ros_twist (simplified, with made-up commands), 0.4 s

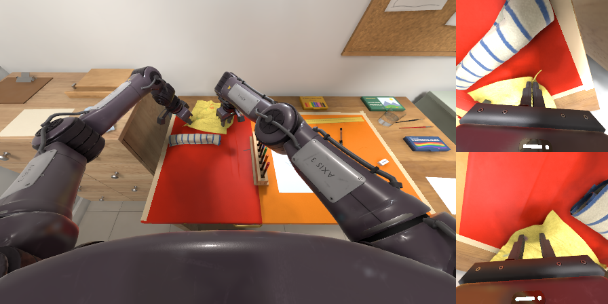R 691 11 765, 19 14 -97, -60 80 0, 30. L 680 197 783, 26 -21 -94, 64 77 0, 2. Base. Head 0 56. Camera 128 2 1334, 56 0 -83, 0 -100 0

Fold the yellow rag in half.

right_twist: {linear: {x: -0.002, y: 0.000, z: 0.008}, angular: {x: 0.00, y: 0.00, z: 0.00}}
right_gripper: {position: 0.030}
left_twist: {linear: {x: 0.000, y: 0.000, z: 0.000}, angular: {x: 0.00, y: 0.00, z: 0.00}}
left_gripper: {position: 0.000}
cmd_vel: {linear: {x: 0.000, y: 0.000}, angular: {z: 0.000}}
head: {pan: 0.00, tilt: 0.00}
